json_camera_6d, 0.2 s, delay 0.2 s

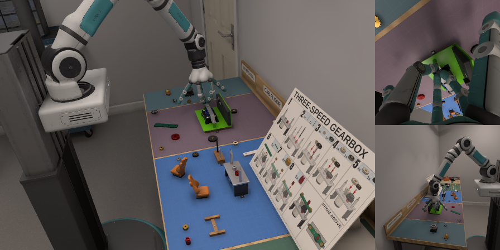R 78 -110 1412, 19 92 35, 27 30 -91, 10, tips 0 -13 147, 110 -36 132, 8 10 146, -8 10 147, -109 -36 132. Base. Camera 709, -11 -85 -52
{"arm": {"position": [0.078, -0.110, 1.412], "rotation": [0.943, -0.271, 0.195, 0.274, 0.297, -0.915], "gripper": 0.010, "thumb": [0.000, -0.013, 0.147], "index": [0.110, -0.036, 0.132], "middle": [0.008, 0.010, 0.146], "ring": [-0.008, 0.010, 0.147], "little": [-0.109, -0.036, 0.132]}, "base": [0.000, 0.000, 0.000]}

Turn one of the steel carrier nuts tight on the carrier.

{"arm": {"position": [0.078, -0.111, 1.412], "rotation": [0.396, -0.398, 0.827, 0.899, -0.015, -0.438], "gripper": 0.011, "thumb": [0.000, -0.013, 0.147], "index": [0.113, -0.037, 0.129], "middle": [0.008, 0.011, 0.146], "ring": [-0.008, 0.011, 0.147], "little": [-0.113, -0.037, 0.129]}, "base": [0.000, 0.000, 0.001]}
